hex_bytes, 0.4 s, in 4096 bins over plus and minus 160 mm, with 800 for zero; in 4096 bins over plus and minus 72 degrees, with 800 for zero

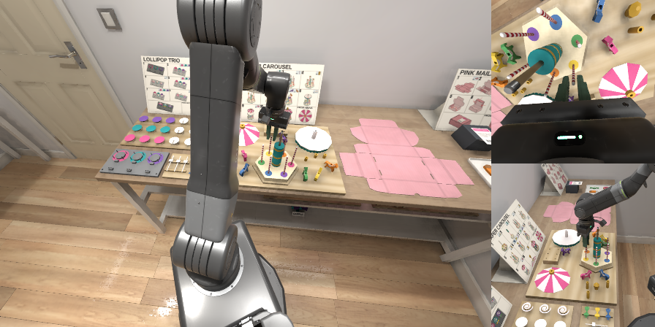R 107 534 587, 1 100 0, -92 1 39, 15. Camera 685, 0 77 64, 100 0 0

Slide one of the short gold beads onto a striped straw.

7A57DB67E7F3808800DCE
